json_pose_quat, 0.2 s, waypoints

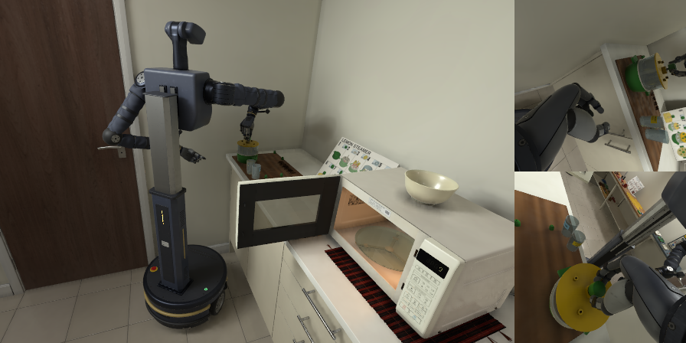R 455 -205 172, 0 0 -100, -100 3 0, 24, tips 15 26 124, 24 65 125, 6 65 126, -10 40 65, -21 39 58. L 240 8 61, -1 -98 -18, -84 -9 53, 10, tips 15 -30 124, 15 -64 125, 6 -44 74, -10 -40 66, -22 -39 59. Base. Camera -1109 -837 701, 86 30 -41, 36 -93 6
{"right": {"position": [0.455, -0.205, 0.172], "rotation": [0.001, 0.697, -0.717, -0.003], "gripper": 0.024, "thumb": [0.015, 0.026, 0.124], "index": [0.024, 0.065, 0.125], "middle": [0.006, 0.065, 0.126], "ring": [-0.010, 0.040, 0.065], "little": [-0.021, 0.039, 0.058]}, "left": {"position": [0.240, 0.008, 0.061], "rotation": [0.563, 0.673, -0.373, 0.302], "gripper": 0.010, "thumb": [0.015, -0.030, 0.124], "index": [0.015, -0.064, 0.125], "middle": [0.006, -0.044, 0.074], "ring": [-0.010, -0.040, 0.066], "little": [-0.022, -0.039, 0.059]}, "base": [0.000, 0.000, 0.000]}

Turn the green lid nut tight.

{"right": {"rotation": [0.001, 0.668, -0.744, -0.003], "gripper": 0.007, "thumb": [0.019, 0.064, 0.109], "index": [0.021, 0.048, 0.118], "middle": [0.005, 0.046, 0.117], "ring": [-0.010, 0.040, 0.062], "little": [-0.021, 0.040, 0.056]}, "left": {"thumb": [0.015, -0.029, 0.125], "ring": [-0.010, -0.040, 0.065], "little": [-0.021, -0.038, 0.059]}}
